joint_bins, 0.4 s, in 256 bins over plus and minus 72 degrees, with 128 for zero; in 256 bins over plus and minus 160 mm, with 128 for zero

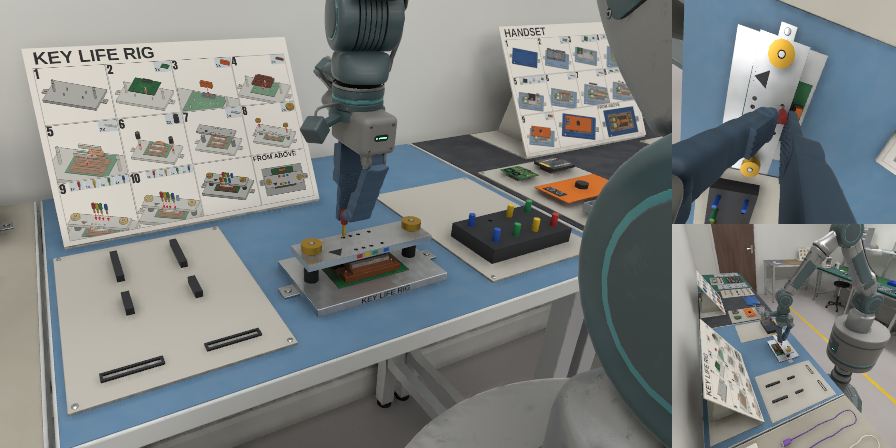R joints -10 32 112 2 34 78, 535 97 85, 3 2 -100, 93 36 3, 9. Torso joints 172. Base. Camera -105 198 396, 88 -11 -45, -12 -99 2

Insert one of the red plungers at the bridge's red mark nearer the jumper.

128 129 128 128 127 128 21 128 128 128 128
